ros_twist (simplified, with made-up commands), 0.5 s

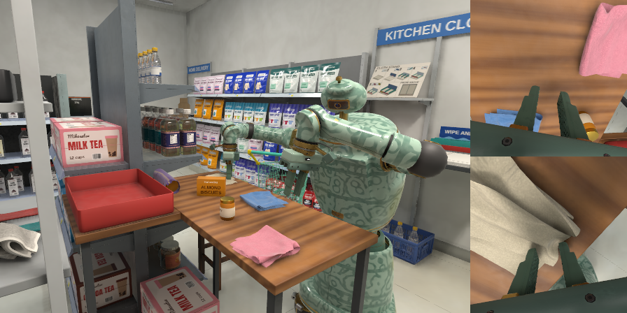R 481 -377 19, 0 0 -100, -66 -75 0, 29. L 610 140 112, 12 -15 -98, 98 -13 14, 26. Base. Camera 1204 686 374, -57 -80 -20, -82 58 2

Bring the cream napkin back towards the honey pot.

right_twist: {linear: {x: 0.000, y: 0.001, z: -0.012}, angular: {x: 0.00, y: 0.00, z: 0.00}}
right_gripper: {position: 0.025}
left_twist: {linear: {x: 0.000, y: 0.000, z: -0.001}, angular: {x: 0.00, y: 0.00, z: 0.00}}
left_gripper: {position: 0.026}
cmd_vel: {linear: {x: 0.000, y: 0.000}, angular: {z: 0.000}}
